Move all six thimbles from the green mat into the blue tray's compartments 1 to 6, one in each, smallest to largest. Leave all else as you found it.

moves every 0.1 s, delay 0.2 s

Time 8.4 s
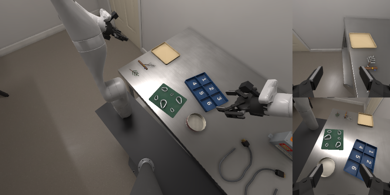C564 R583619304454577544563494577086e590512212 L464631424562568540559494419085e448518352

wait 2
L500500500
Re505500497
hold
R498501502500502500460e505500497
R493505506498507500460e501499496
R487510510497513500460
R483511513497516500466
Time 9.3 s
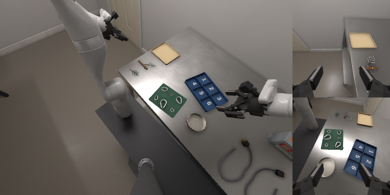C564 R583620304455577544564494576078e592512211 L464631424562568540559494419085e447518352

R484511513497517500500
R485510511497515500500
R487509509497513500500
R488509509497513500500
R490509509498512500500
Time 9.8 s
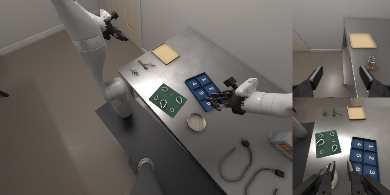C564 R575626311467580550583499556031e588512212 L464631424562568540559494419085e448518352

R490508508498510500500
R491507507498510500500
R490506507498510500500
R492506506498509499500
R491506507498508499500
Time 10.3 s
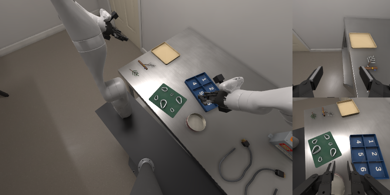C564 R569630316477582552593502537031e585512215 L464631423562568540559494419085e448518352

R491507507498509500500
R492507507499509500500
R492506507499509500500
R491506507498509500500
R491507507498509500500
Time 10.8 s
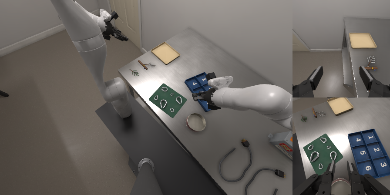C564 R565634319486584552598503521031e578513220 L464631424562568540559494419085e448518352

R491508507498509500500
R490508508498511500500
R489508508497512499500
R489509509497512499500
R487511511497513500500
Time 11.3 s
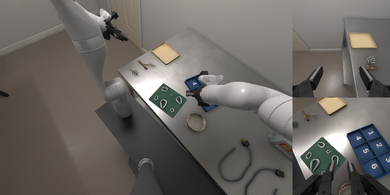C564 R559638324496587549600505500031e561516227 L464631424562568540559494419085e448518352

R485513511497515500500
R484513512497517500500
R484514513496518500500
R483516513495518500500
R483517512496518500500
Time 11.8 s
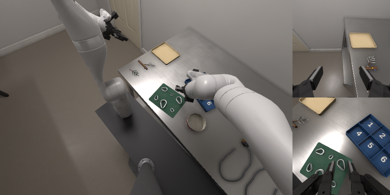C564 R552644329507589544597505474031e544523233 L464631424562568540559494419085e448518352

R486518511496517500500
R488519509496516500500e479526521
R491519508497515500500e490521521
R493517506498512500500e493518518
R496512504498507500500
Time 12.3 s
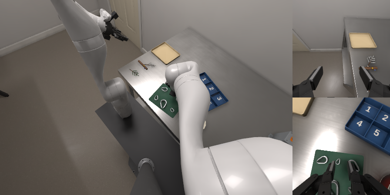C564 R543653336520593532582502443031e525538243 L464631423562568540559494419085e448518352

R498506502
hold
hold
hold
R499506499
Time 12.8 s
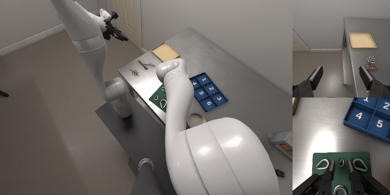C564 R541659338524594526575500434031e522544249 L464631424562568540559494419085e448518352

R499512499500501500500
R499515499
R500513500
R500510500
R500507499
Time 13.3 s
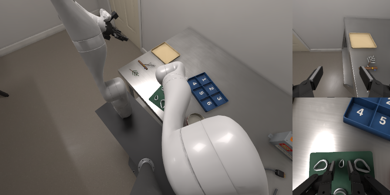C564 R541663337524594526574500433031e521546250 L464631424562568540559494419085e448518352

R499503500
hold
hold
R500500500500500500470
hold
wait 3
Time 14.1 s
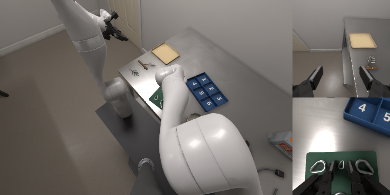C564 R541666337524594526574500433031e520548251 L464631424562568540559494419085e448518352

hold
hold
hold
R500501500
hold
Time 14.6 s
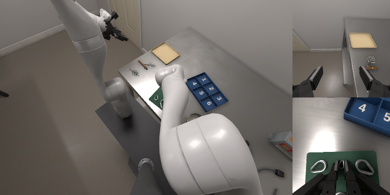C564 R541666337524594526574500433013e520547251 L464631424562568540559494419085e448518352

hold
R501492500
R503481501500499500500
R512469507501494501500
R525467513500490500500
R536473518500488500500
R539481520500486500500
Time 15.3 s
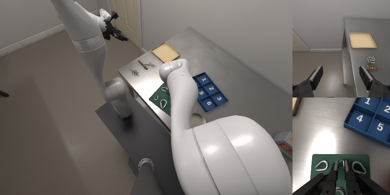C564 R545657339522593528578500438014e524543249 L464631424562568540559494419085e448518352

R542489520501486500500
R543493521501487501500
R544498521501487501500e549495517
R545500522501486500500e559496517
R545502522501486500500e565499517
